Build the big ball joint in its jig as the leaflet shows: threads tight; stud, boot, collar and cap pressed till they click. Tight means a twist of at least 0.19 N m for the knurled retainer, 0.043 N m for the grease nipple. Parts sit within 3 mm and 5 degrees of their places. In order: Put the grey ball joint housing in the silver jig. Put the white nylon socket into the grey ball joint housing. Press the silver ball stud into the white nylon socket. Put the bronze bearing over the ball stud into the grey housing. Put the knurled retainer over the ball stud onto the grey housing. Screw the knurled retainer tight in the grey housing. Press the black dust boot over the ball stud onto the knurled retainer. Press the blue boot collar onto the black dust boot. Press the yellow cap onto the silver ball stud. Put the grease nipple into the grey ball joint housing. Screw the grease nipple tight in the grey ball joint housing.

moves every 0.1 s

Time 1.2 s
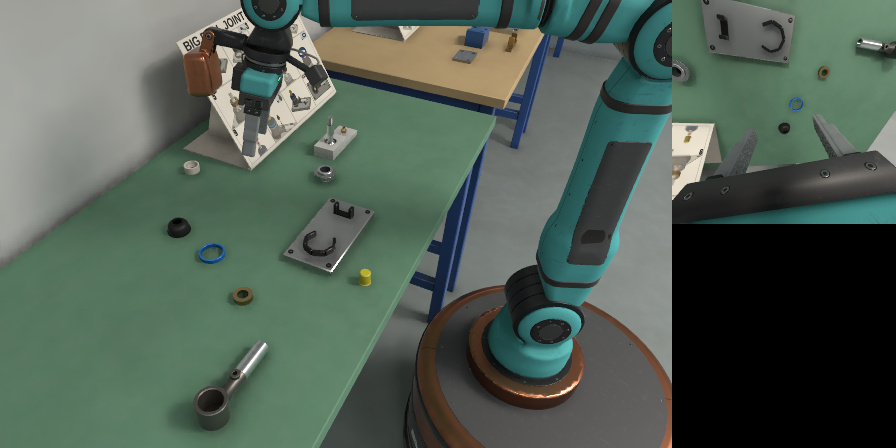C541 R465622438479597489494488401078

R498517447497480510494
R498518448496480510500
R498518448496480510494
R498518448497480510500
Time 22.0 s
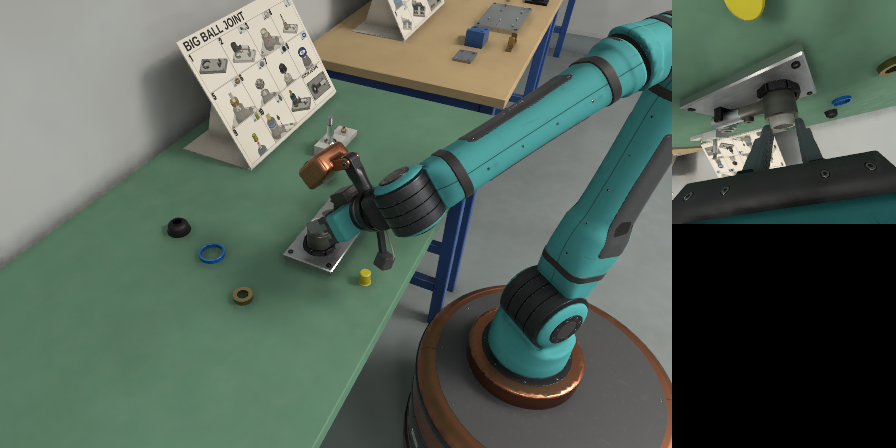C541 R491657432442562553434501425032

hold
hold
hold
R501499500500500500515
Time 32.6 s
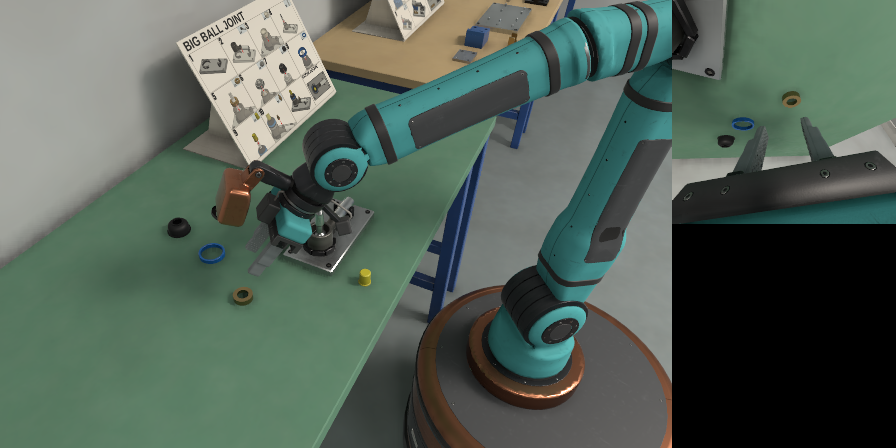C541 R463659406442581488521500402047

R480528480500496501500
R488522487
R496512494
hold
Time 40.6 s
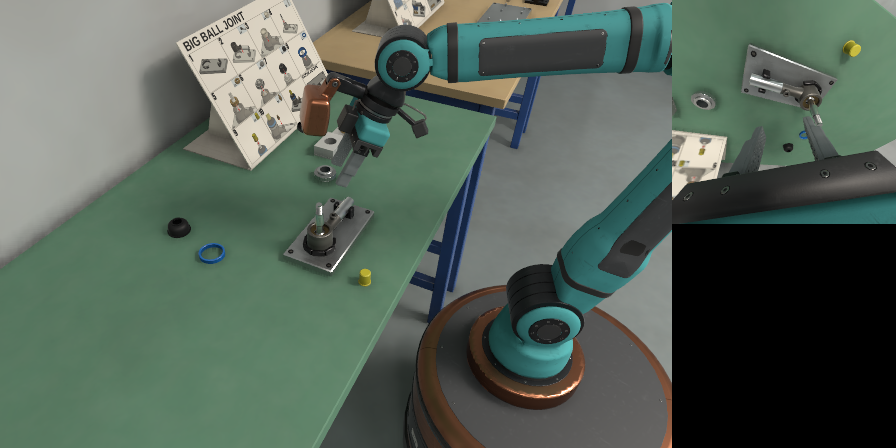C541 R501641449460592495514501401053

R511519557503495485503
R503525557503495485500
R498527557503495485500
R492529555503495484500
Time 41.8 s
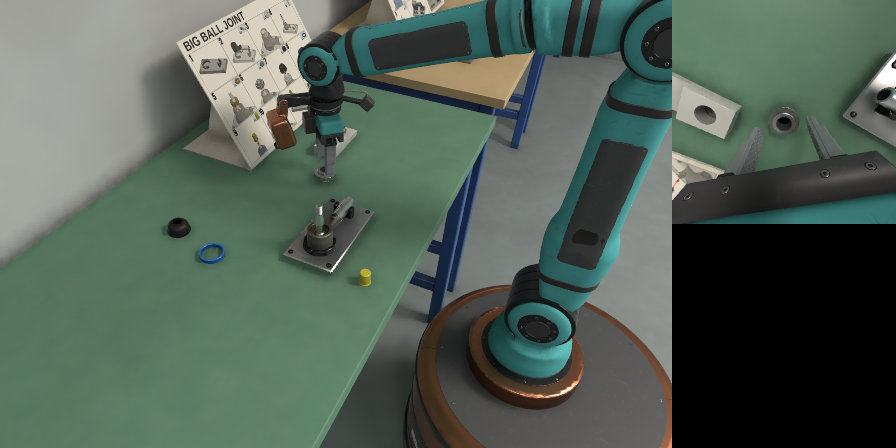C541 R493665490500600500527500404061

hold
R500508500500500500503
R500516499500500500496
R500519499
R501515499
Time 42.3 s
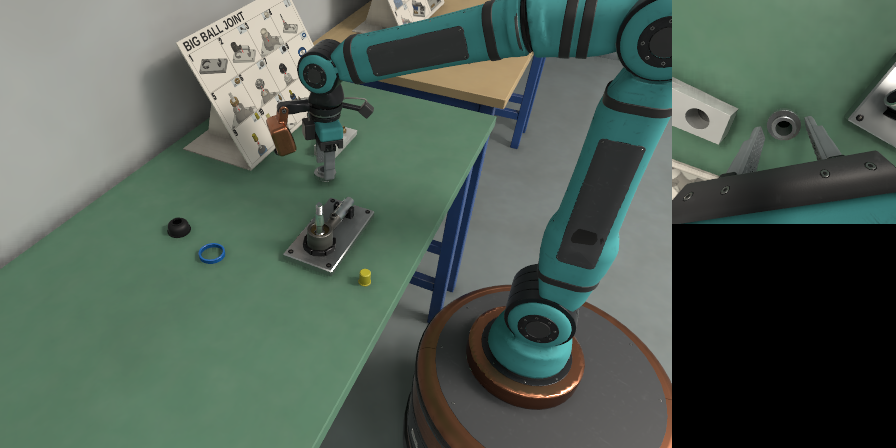C541 R493669490500600500527500404057

R501508500
hold
hold
R501499499500500500460
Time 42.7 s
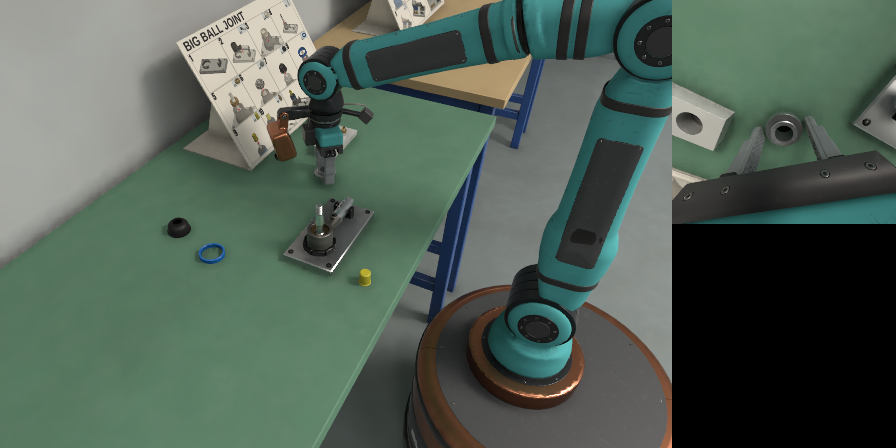C541 R493672490500600500527500404057

R501499499500500500460
R501499500500500500460
R501499500500500500490
R501499500500500500490
R501499500500500500490
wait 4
R501490497500497500500
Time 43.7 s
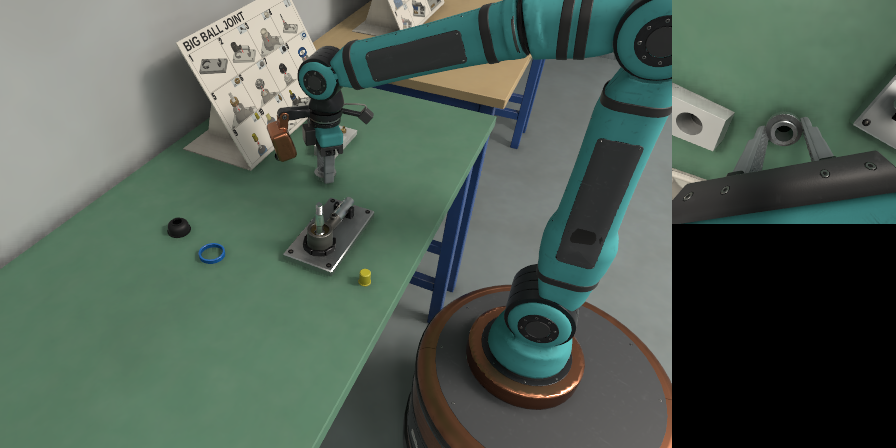C541 R493672490500600500528500404046

R501480493500494500500
R500469482500489500500
R500463470500485500500
R499462458500482500500
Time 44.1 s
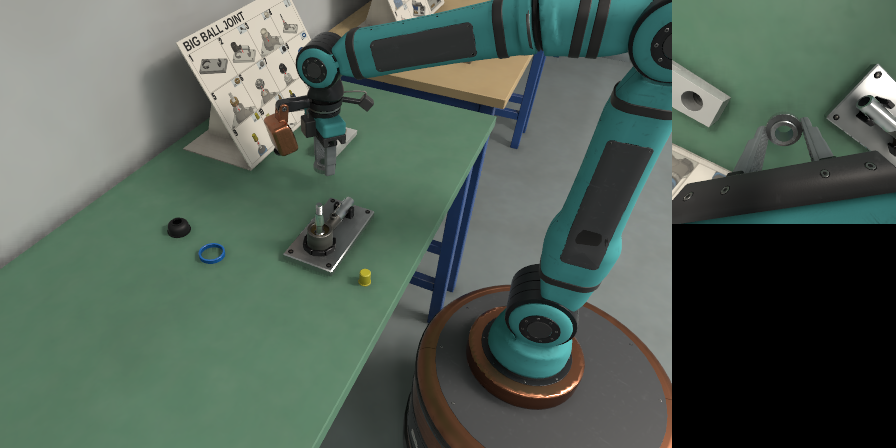C541 R493661483500600500541500409046

R499463450500481500500
R499467446499480500500
R500470444499480500500
R500472443499480500500
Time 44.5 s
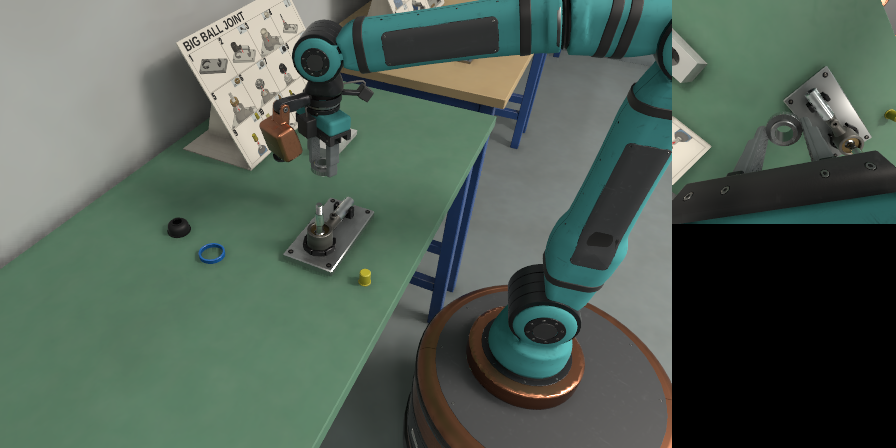C541 R492650463500600501563500422046

R499473443499480500500
R499475442499480500500
R499478442499480500500
R500483446499482500500
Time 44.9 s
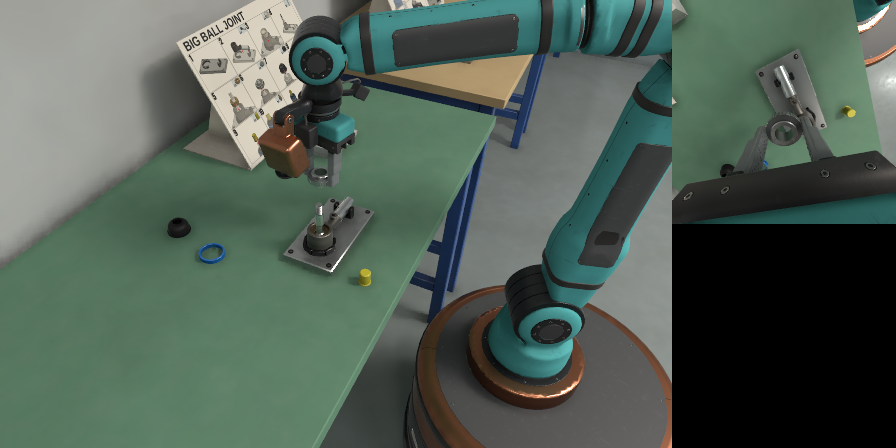C541 R492641443500600501580500440046

R500489453499485500500
R500498467499490500500
R500506481499494500500
R501507492
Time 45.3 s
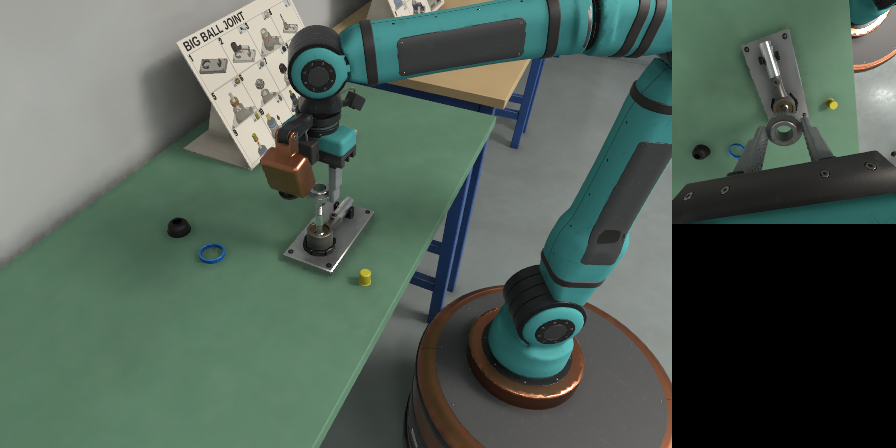C541 R492641432500600500587500451046

hold
hold
hold
hold
R500503501
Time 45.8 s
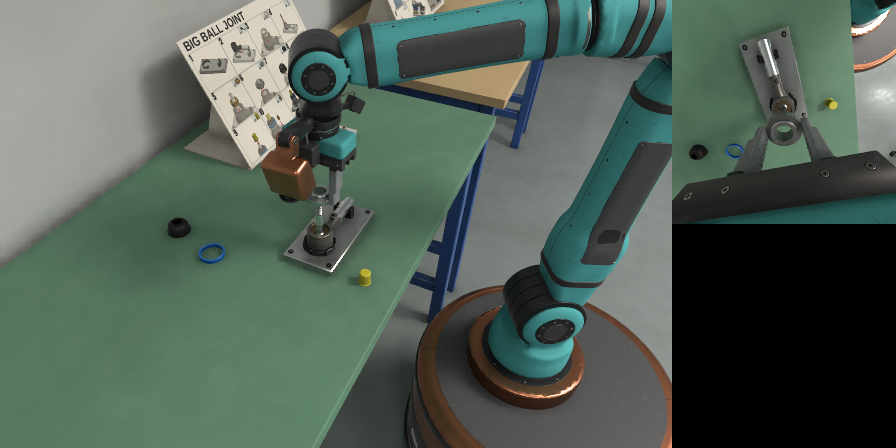C541 R492642431500600500587500451046

R500509501
R500517501
R501522500
R501525500
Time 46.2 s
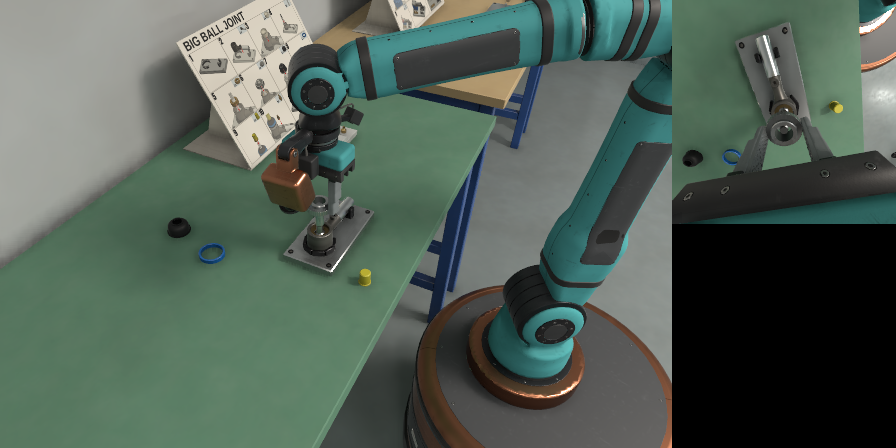C541 R492649432500600500587500451046

R501526500
R501523500
R501518500
R502512500
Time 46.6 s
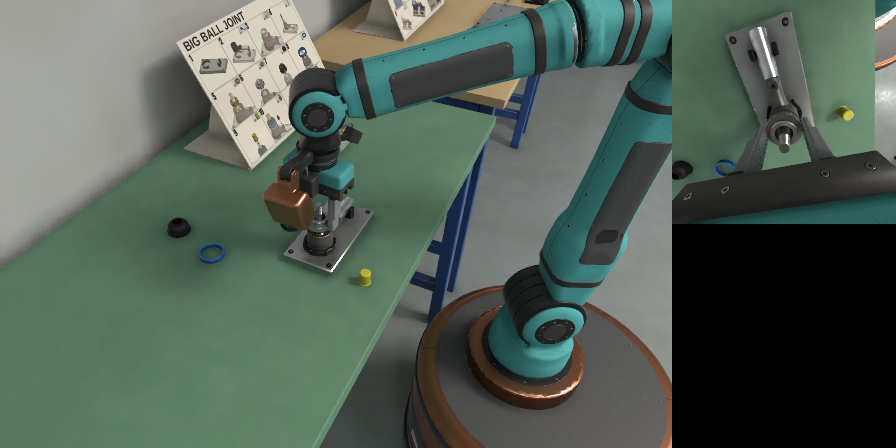C541 R492657432500600500587500451046

R501508500
hold
R501501500
hold
hold
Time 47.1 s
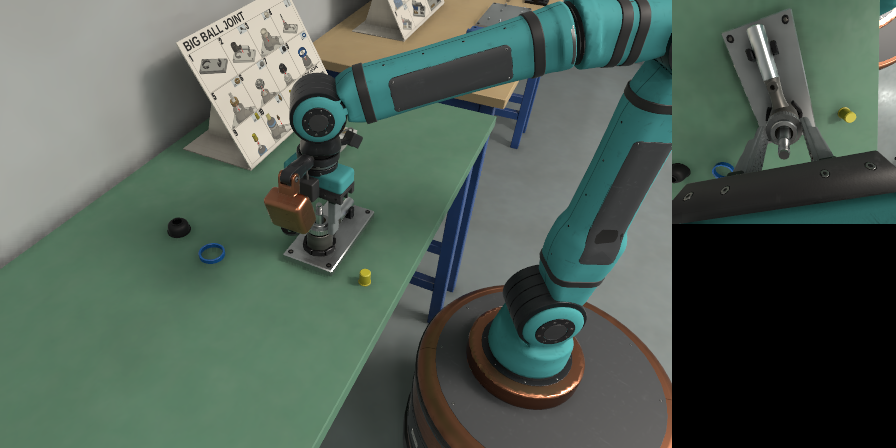C541 R492658432500600500587500451046

R501500500500521500500
R501500500500541500500
R501500500500556500500
R501500500500559500500
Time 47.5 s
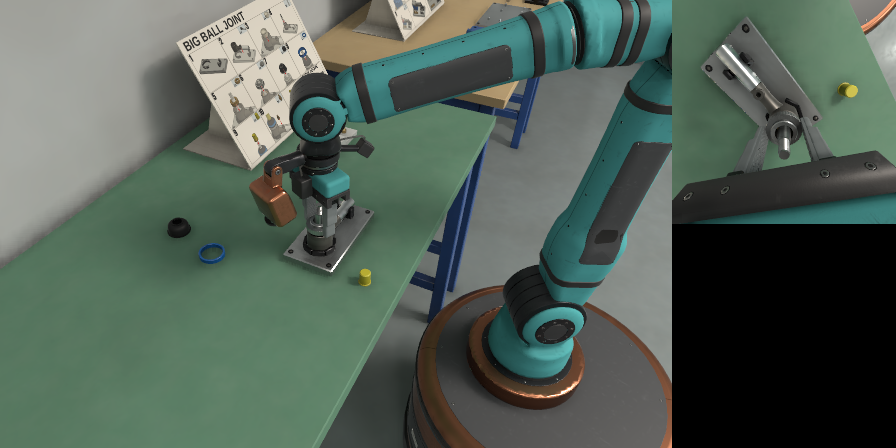C541 R492659432500600500553500415046

R501500500500559500500
R501500500500559500500
R501500500500559500500
R501500500500560500500
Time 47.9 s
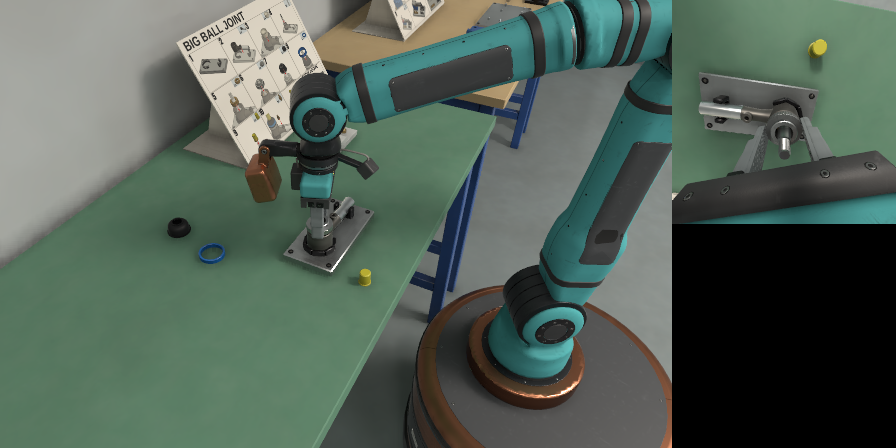C541 R492659432500600500482500402046

R501500500500560500500
R501500500500560500500
R501500500500559500500
R501499500500559500500
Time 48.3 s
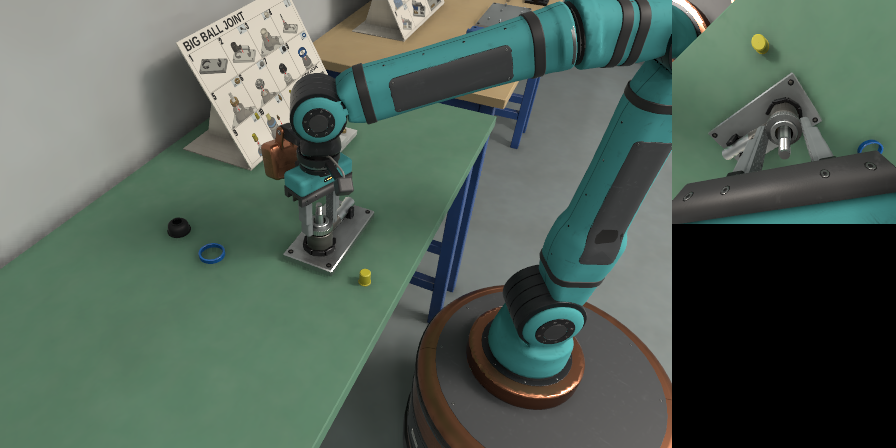C541 R492659432500600500420500440046

R501499500500559500500
R501499500500559500500
R501499500500559500500
R501499500500559500500
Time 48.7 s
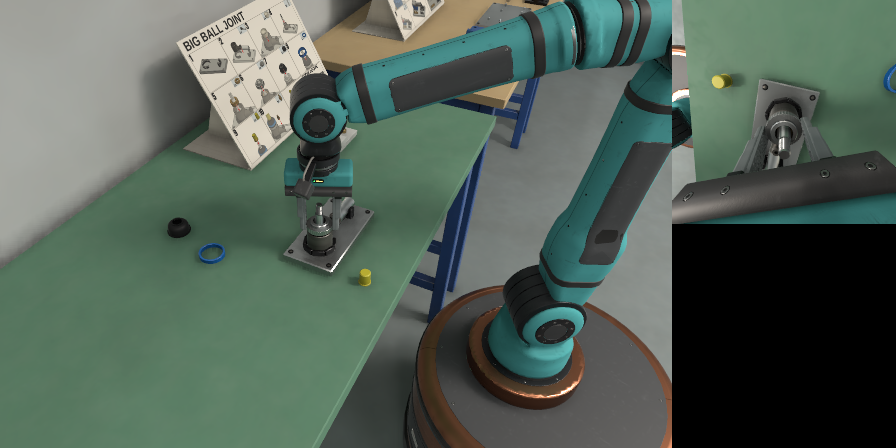C541 R492659432500600500401500511046

R501499500499559500500
R501499500499555500500
R501499500500538500500
hold
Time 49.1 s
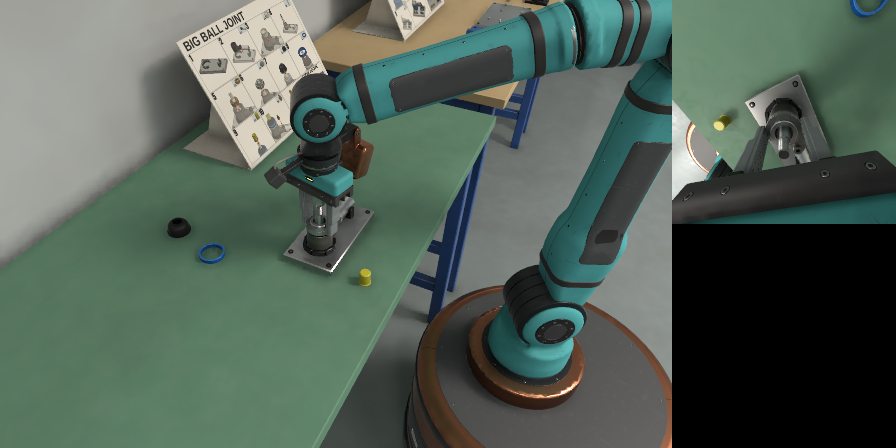C541 R492659432500600500424500565046

R501499500500505500500
hold
hold
R501499500500500500514
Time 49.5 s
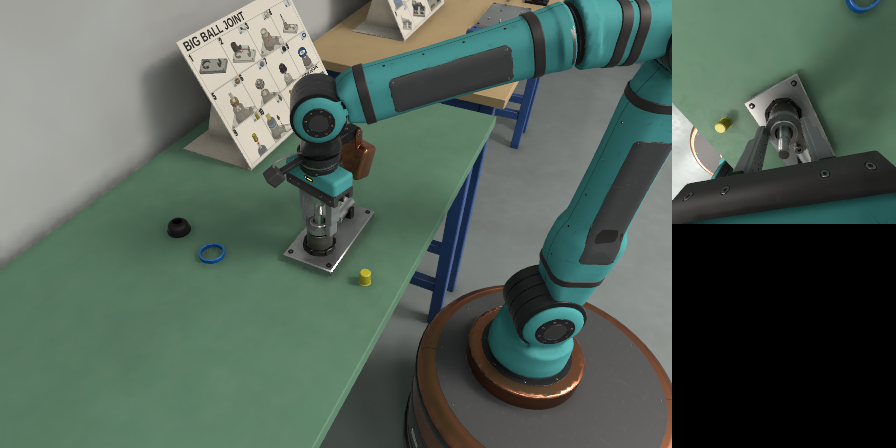C541 R492659432500600500425500566046

R501499500500500500511
hold
hold
R501499500500496500500
R501499500500478500500
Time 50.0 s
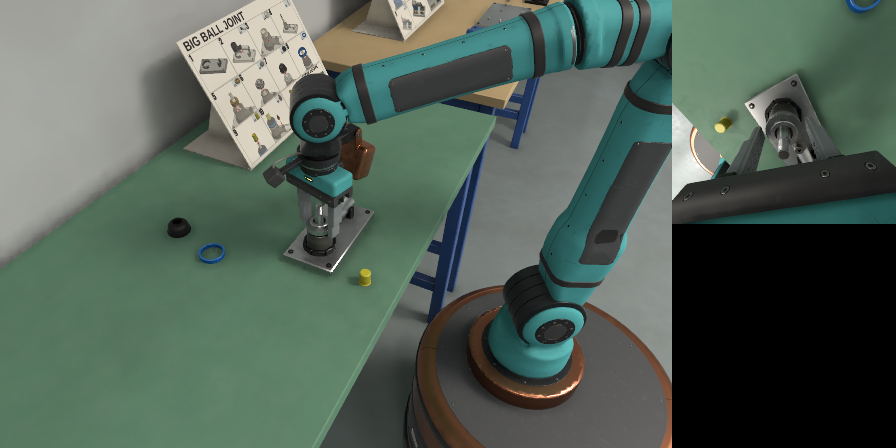C541 R492659432500600500424500565057

R501499500500457500500
R501498500500442500500
R501498500500437500500
R502499500500436501500
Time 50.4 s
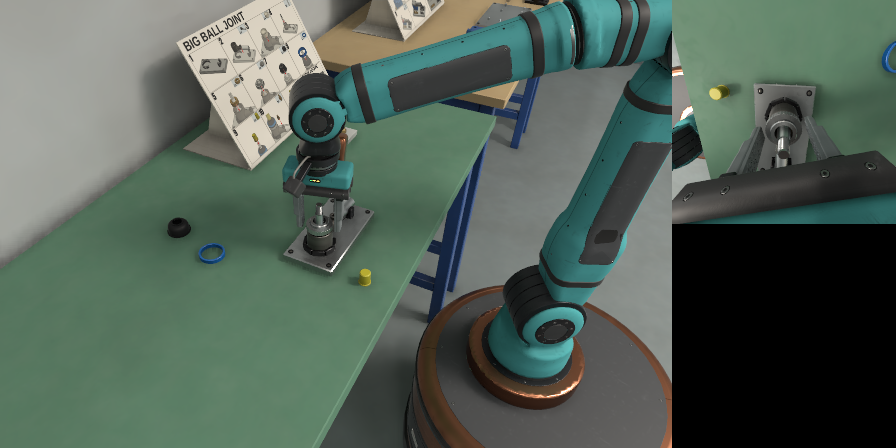C541 R491659432500600500400500508057

R502499500500436501500
R502499500500437501500
R501499500500437500500
R501499500500437500500
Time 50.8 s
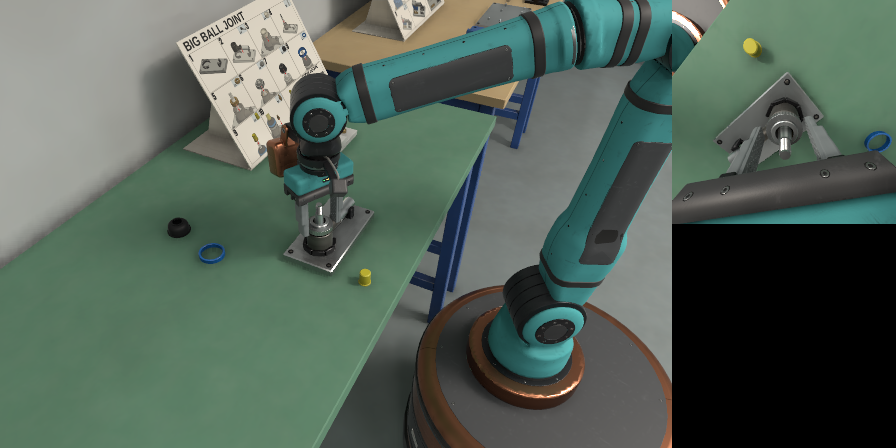C541 R492659432500600500425500434057

R501499500500436500500
R501498500500436501500
R501499500500437501500
R501499500500437501500
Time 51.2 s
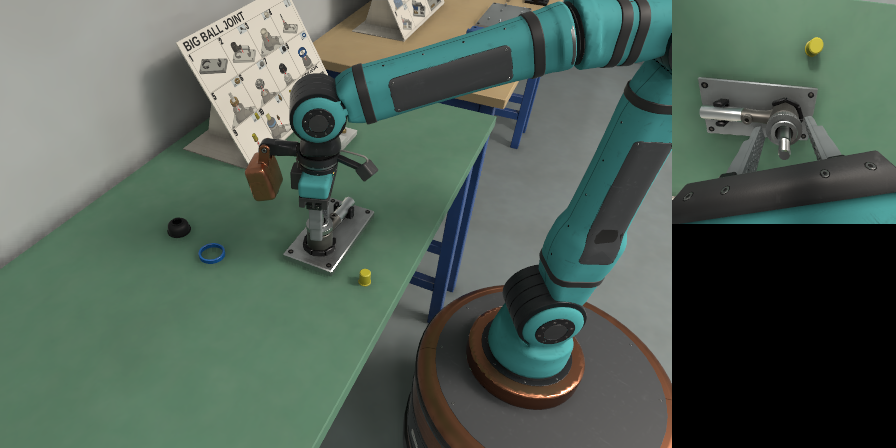C541 R492659432500600500496500400057

R501499500500437500500
R501498500500436500500
R501499500500436500500
R501499500500437500500
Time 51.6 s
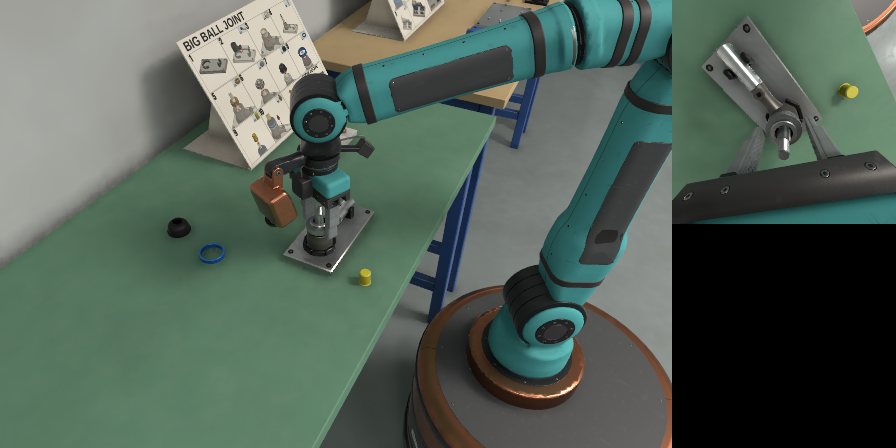C541 R492659432500600500562500421057

R501499500500437500500
R501499500500437500500
R501499500500436500500
R501499500500436500500
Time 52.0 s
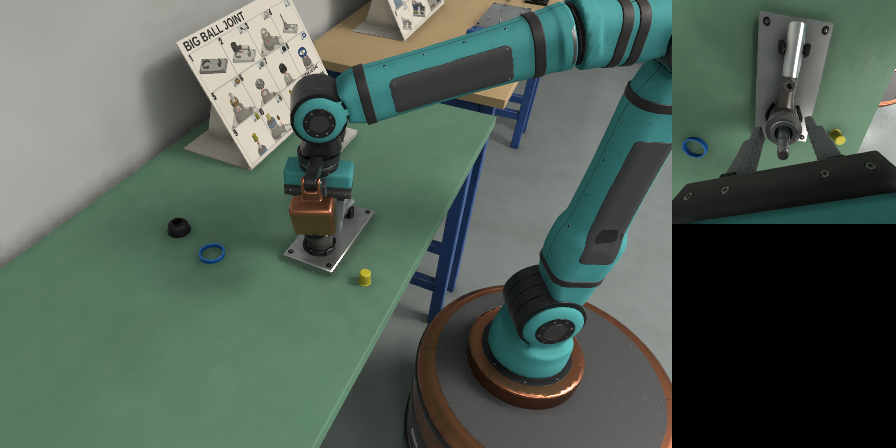C541 R492659432500600500600500500057

R501499500500437500500
R501499500500437500500
R501499500500437500500
R501498500500436500500
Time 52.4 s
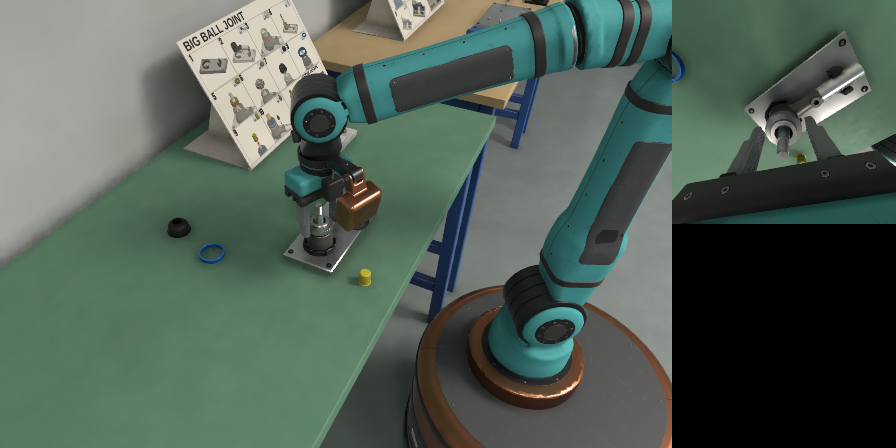C541 R492659432500600500570500572057

R501498500500440500500
R501499500501459500500
R501499500501480500500
hold
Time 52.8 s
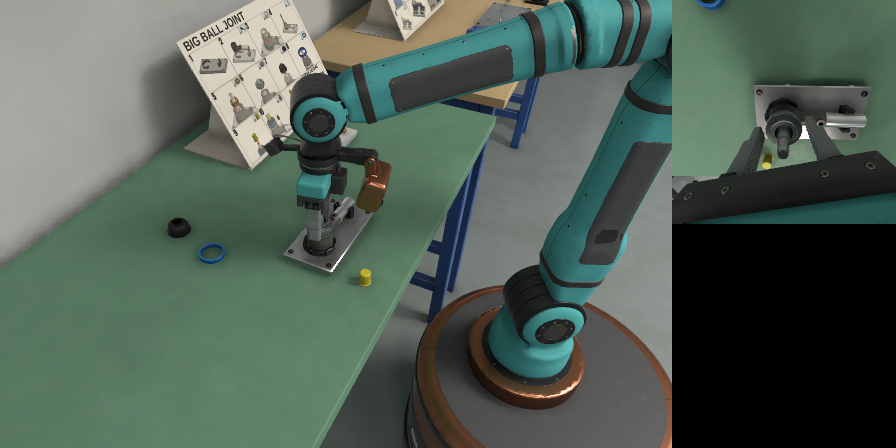C541 R492659432500600500520500598057

R501499500500500500485
hold
hold
hold
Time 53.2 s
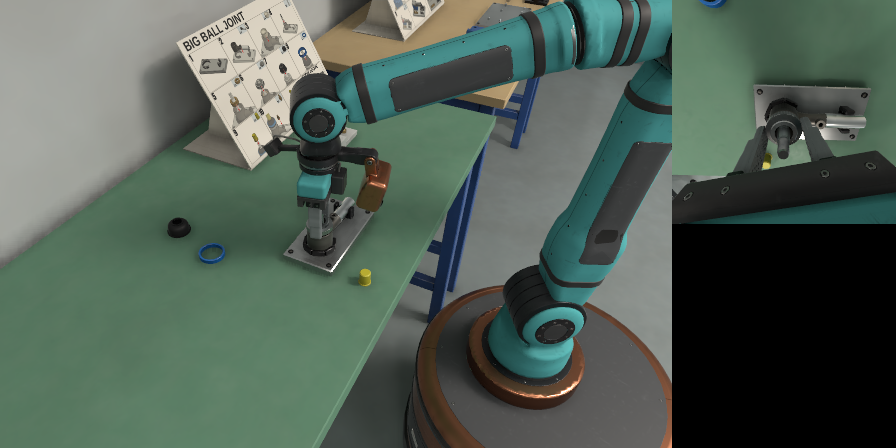C541 R492659432500600500520500598047

R501499500500504500500
R501499500500522500494
R501499500500543500500
R501499500500558500500
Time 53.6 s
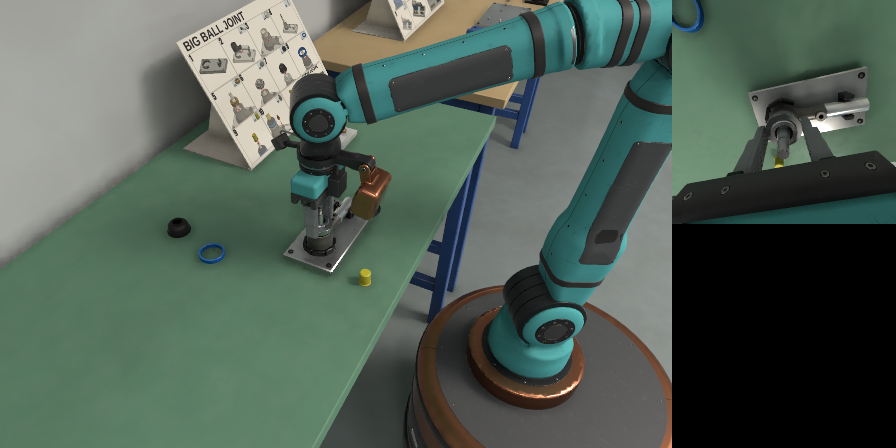C541 R492659432500600500552500586046

R501499500500563500500
R501499500500564500500
R501499500500563500500
R501499500499563500500
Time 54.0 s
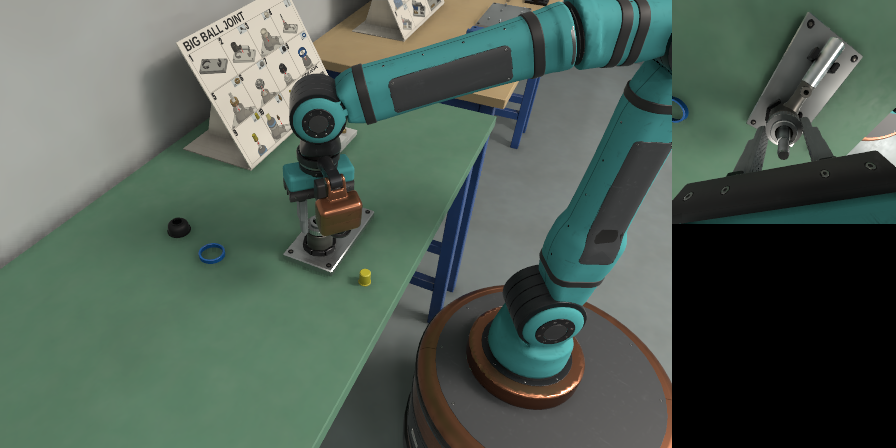C541 R492659432500600500597500523046

R501499500499563500500
R501499500500564500500
R501499500500564500500
R501499500500564500500
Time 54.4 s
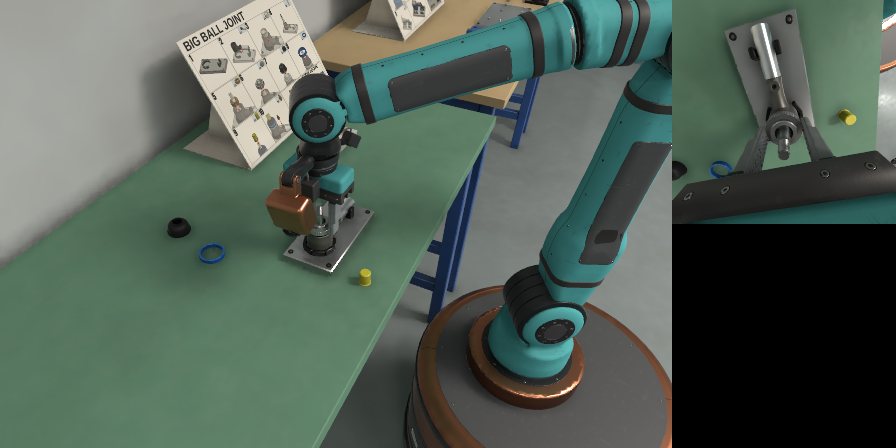C541 R492659432500600500584500445046

R501499500500563500500
R501499500500563500500
R502499500500563500500
R502499500500564500500
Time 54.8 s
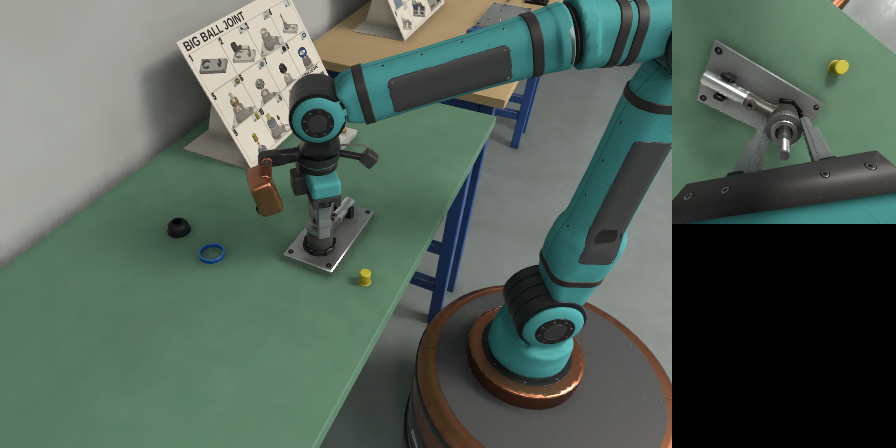C541 R492659432500600500519500402046

R502499500500564500500
R501499500500564500500
R501499500500563500500
R501499500500563500500
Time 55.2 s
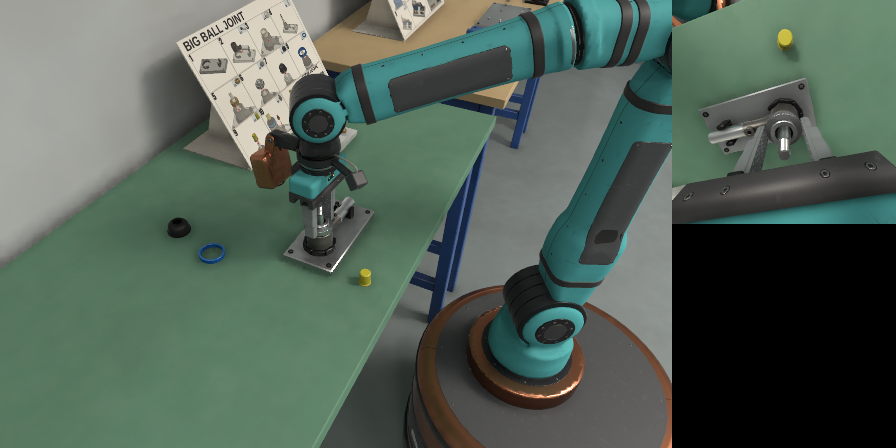C541 R492659432500600500442500419046

R501499500500564500500
R501499500500564500500
R501499500500564500500
R501499500500563500500
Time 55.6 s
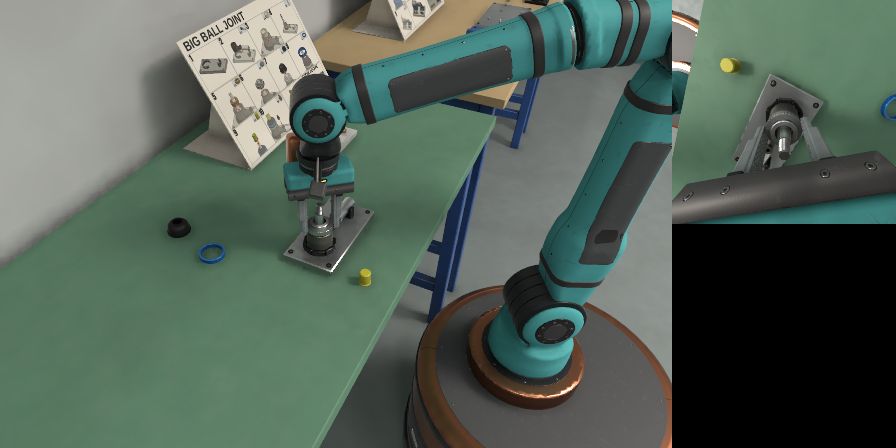C541 R492659432500600500401500486046

R501499500500563500500
R501499500500563500500
R501499500500560500500
R501499500500541500500
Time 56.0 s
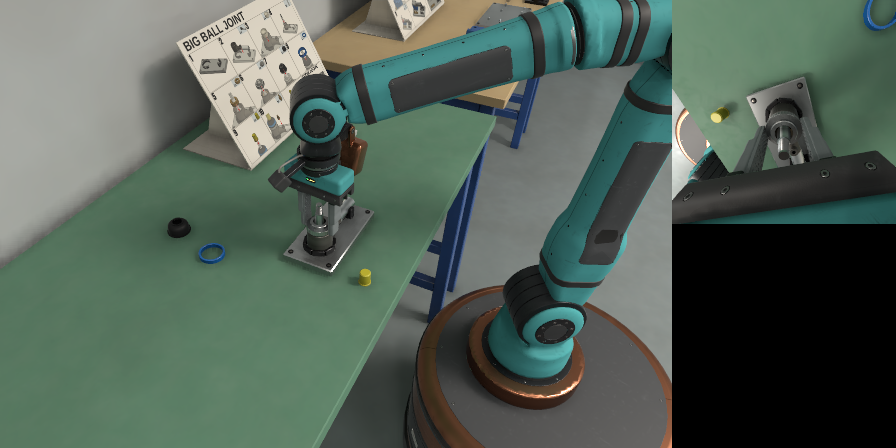C541 R492659432500600500419500559046

R501499500500520500500
hold
hold
hold
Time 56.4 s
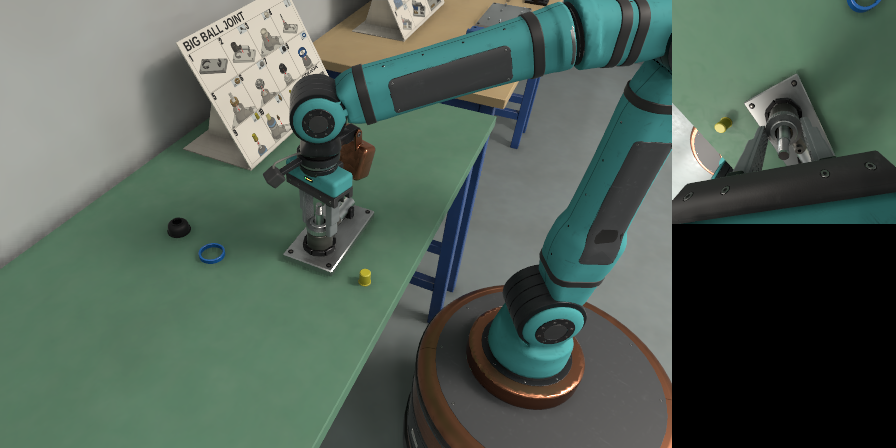C541 R492659432500600500425500566046

R501499500500500500514
R501499500500500500511
hold
hold
R501499500500497500500
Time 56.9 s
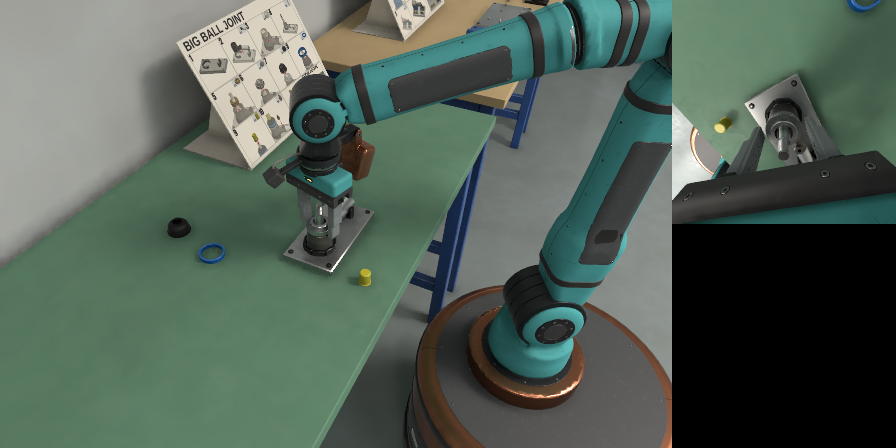C541 R492659432500600500425500566057

R501499500500478500500
R501499500500457500500
R501498500500442501500
R501498500500437501500
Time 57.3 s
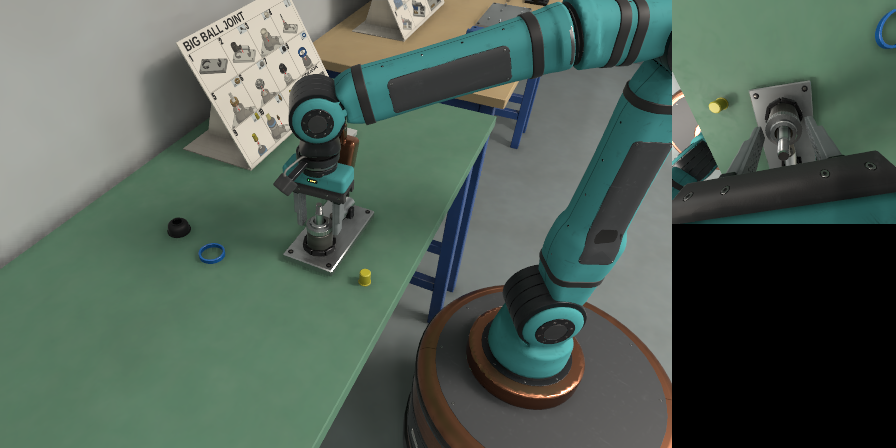C541 R492659432500600500404500528057

R501499500500436501500
R501499500500436500500
R501499500500437500500
R501499500500437501500
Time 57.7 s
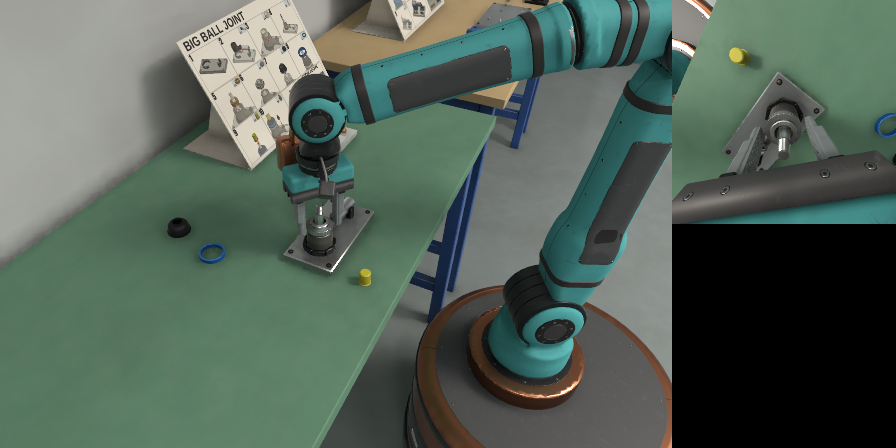C541 R491659432501600500413501450057

R502499500500437501500
R502499500500436501500
R501499500500436500500
R501499500500436500500
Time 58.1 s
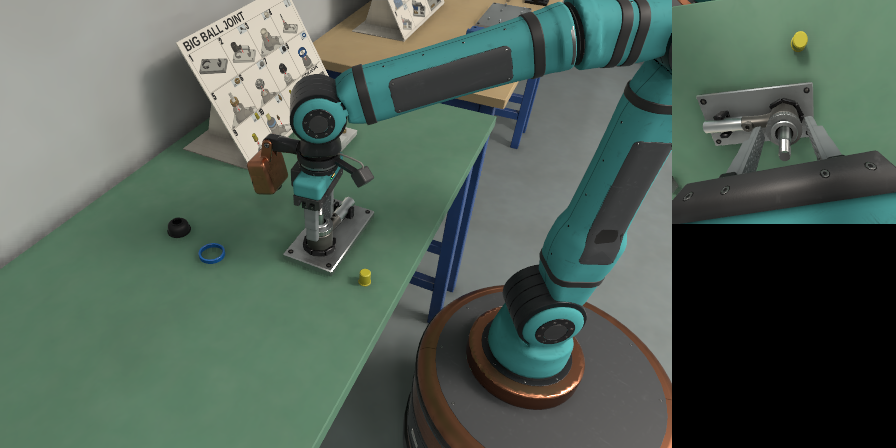C541 R492659432500600500476500403057

R501499500500437500500
R501498500500437501500
R501498500500437501500
R501499500500436500500
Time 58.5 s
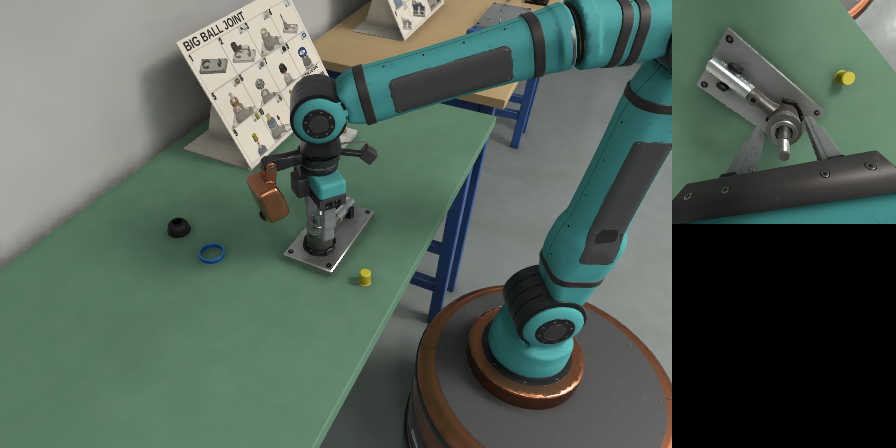C541 R492659432500600500553500415057

R501499500500436500500
R501499500500437500500
R501499500500437500500
R501499500500437500500
